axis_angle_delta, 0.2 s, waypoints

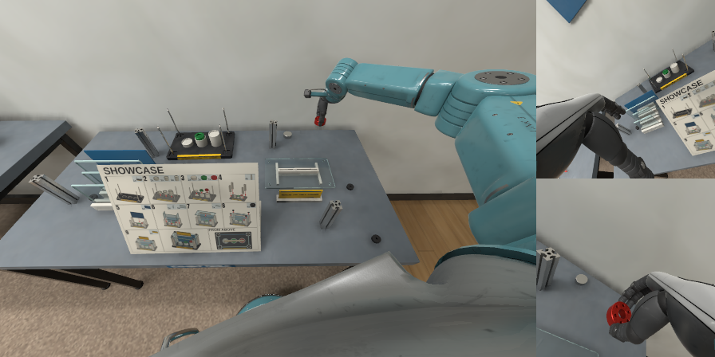R 634 -426 986, 0 0 -100, 86 -51 1, 36, tips 15 20 124, 24 71 126, 6 72 126. L 423 377 1213, 0 0 -100, -100 0 0, 96, tips 15 12 123, 21 -106 124, 4 -106 125. Base. Head -20 52. Camera 127 -25 1390, 58 -21 -79, -34 -94 0

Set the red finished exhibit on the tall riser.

right position: 0.6 0.7 0.8; rotation: 0.05 0.03 1.00 0.7; gripper: 2.1; thumb: 0.2 2.7 -0.8; index: -0.2 -1.4 -0.3; middle: 0.0 -1.4 -0.5
left position: 0.0 0.0 0.0
base: 0.0 0.0 0.0
